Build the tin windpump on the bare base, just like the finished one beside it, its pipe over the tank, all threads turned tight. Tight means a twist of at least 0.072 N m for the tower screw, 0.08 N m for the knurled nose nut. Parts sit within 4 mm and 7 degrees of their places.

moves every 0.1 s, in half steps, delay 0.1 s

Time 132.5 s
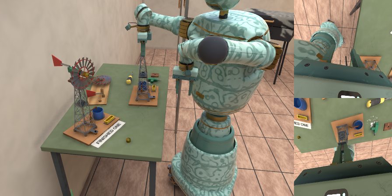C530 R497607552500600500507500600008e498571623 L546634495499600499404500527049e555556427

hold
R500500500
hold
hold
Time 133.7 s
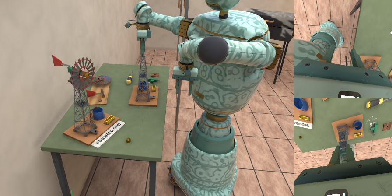C530 R496601552499600500507500600026e498569621 L546634495499600499404500527049e555556427

R469476505496500497513
R455508517495500495500
R450538530495500495510
R462562544494498497500
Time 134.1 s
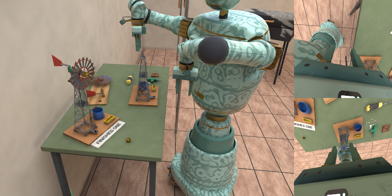C530 R488602555503600497507503600049e500570625 L546634495499600499404500527049e555556427

R480574557496500497509
R499578567498500500500
R508576570498500500507
R518574572
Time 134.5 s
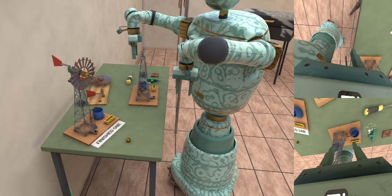C530 R485618568505600494507505600065e513574637 L546634495499600499404500527049e555556427

R524572575500500500506
R527570578
R531568580502502502506e587494539
R534566583
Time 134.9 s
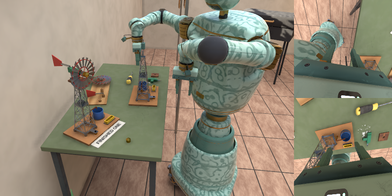C530 R490633584504600494507505600077e530573646 L546634495499600499404500527049e555556427

R534562583502500502504
R536560583504500501500
R538560584
R540558586504502503500e575490511
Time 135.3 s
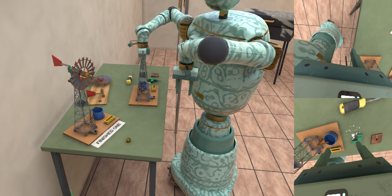C530 R497647601504600496507504600081e547569651 L546634495499600499404500527049e555556427

R542554586e572492506
R542552588504500503500e564492503
R542550588e557492500
R542548588504502501500e551494499
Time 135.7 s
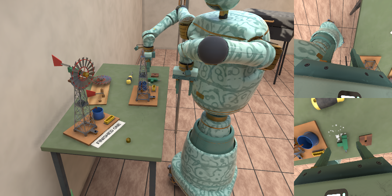C530 R505658620502600497508503600081e561568651 L546634495499600499404500527049e555556427

R544546589504502501500e547496498
R541540582504500503500
R538534574504500503500
R527524553
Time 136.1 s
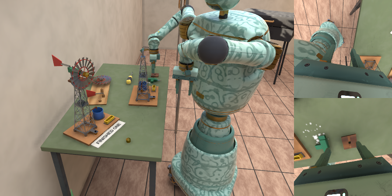C530 R514668637501600499509501600081e569567651 L546634495499600499404500527049e555556427

R517514533
R507506515
hold
hold
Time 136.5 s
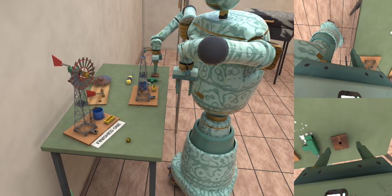C530 R516670642500600500509500600081e571567651 L546634495499600499404500527049e555556427

hold
R500500500
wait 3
R501504496
R499512494
R495522491
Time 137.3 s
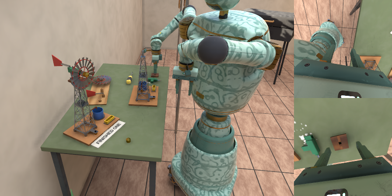C530 R516670641500600500509500600081e570568651 L546634495499600499404500527049e555556427

R496528489502500502500e489524502
R497530491
R499528494
R498520498
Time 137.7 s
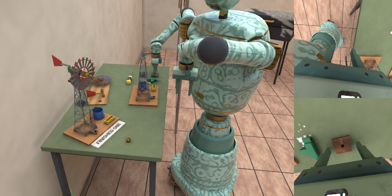C530 R515676640500600501509499600081e567573651 L546634495499600499404500527049e555556427

R498512498
R502506500
hold
hold
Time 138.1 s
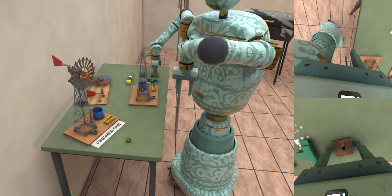C530 R515679639499600500509500600081e566574651 L546634495499600499404499527049e555556427

R502500500500500500460
R502500500500500500460
R500500500500500500460
R500500502500500500490
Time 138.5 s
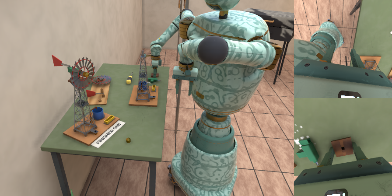C530 R515679639499600500509500600055e566574651 L546634495499600499404500527049e555556427

R500500502500500500490
R500500500500500500490
R500500500
hold
hold
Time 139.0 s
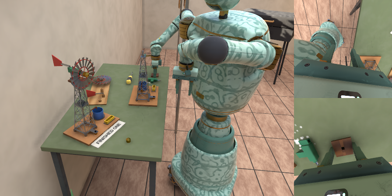C530 R515679639499600500509500600055e566574651 L546634495499600499404500527049e555556427

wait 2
R500494500
R500484500
R498470498
R493458493
R477448482e502482498
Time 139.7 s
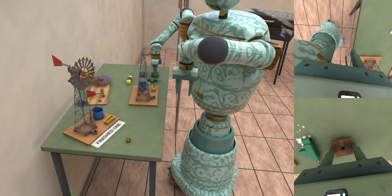C530 R514675639499600500509500600055e568570651 L546634495499600499404500527049e555556427

R463444469e490486500
R449442455e471492501
R439440443e455494502
R434438436500500500500e445500501
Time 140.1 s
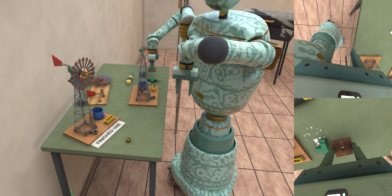C530 R506663632499600500509500600055e563568651 L546634495499600499404500527049e555556427

R436436434
R444434434
R451432431
R458430428
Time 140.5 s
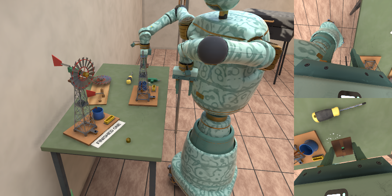C530 R494649618500600500509500600055e552567651 L546634495499600499404500527049e555556427

R464426427e444510492
R472424426
R478422425
R489422425
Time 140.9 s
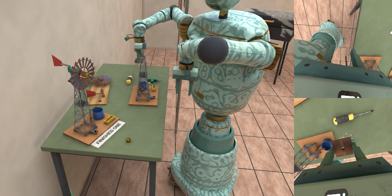C530 R487633603499600500508500600055e541568649 L546634495499600499404500527049e555556427

R499422425
R509422426
R515422425
R525422427
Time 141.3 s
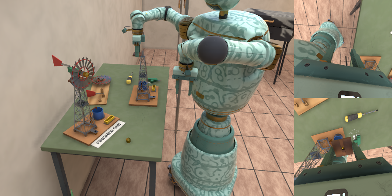C530 R488617588499600501508500600055e529570645 L546634495499600499404500527049e555556427

R531424426
R539428428498498498500
R545430427
R549434427e410500434
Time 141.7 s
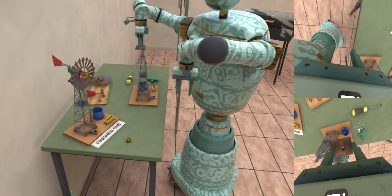C530 R495601573499600500508500600055e513572637 L546634495499600499404500527049e555556427

R551442426e415486427
R543460426e427476427
R532482432498498498500e443482431
R517506448e462498451
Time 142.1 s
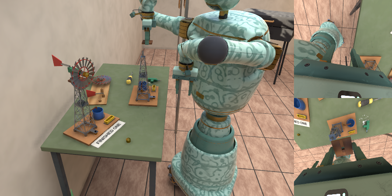C530 R504591559500600501507499600055e498569621 L546634495499600499404500527049e555556427

R506524465e477510468
R499526482
R499520492
R500510498
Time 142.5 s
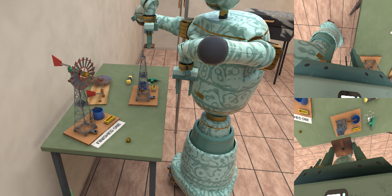C530 R505596552501600500507500600055e495571618 L546634495499600499404500527049e555556427

R502504500
hold
R500500500
hold
hold
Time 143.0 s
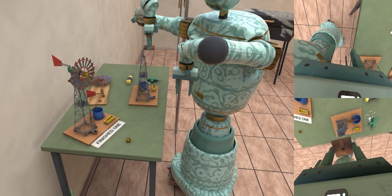C530 R505597552501600500507500600055e495571618 L546634495499600499404500527049e555556427

hold
R494500501
R486502502
R473504503
R465506504502500502500
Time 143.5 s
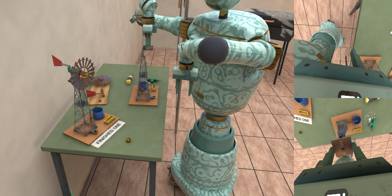C530 R502597552501600500506500600055e495571619 L546634495499600499404500527049e555556427

R467506504
R473508503
R485508504
R496506501
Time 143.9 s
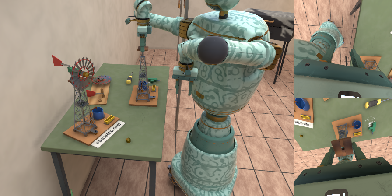C530 R496599553500600500507500600055e496572620 L546634495499600499404500527049e555556427

R500502500
hold
hold
R500502500500498500500
R500504498498498498500
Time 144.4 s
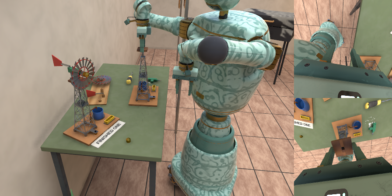C530 R496599553500600500506500600055e496572620 L546634495499600499404500527049e555556427

R500504498
R502504498
R504504499
R504506499
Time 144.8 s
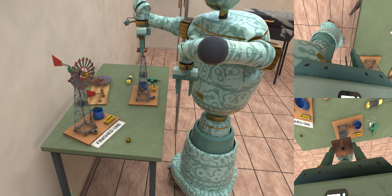C530 R496600552501600499506500600055e496573620 L546634495499600499404500527049e555556427

R502508500
R500512502
hold
hold
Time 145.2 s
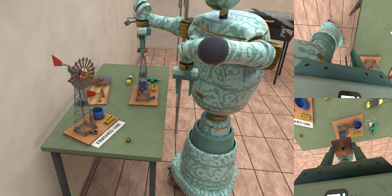C530 R496600552501600499506501600055e497573620 L546634495499600499404499527049e555556427

R500504500
R502498500
R500498500
R502498498
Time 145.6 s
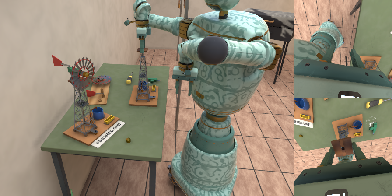C530 R496600552501600499506500600055e496573620 L546634495499600499404500527049e555556427

hold
hold
R502500502
hold
R502500502
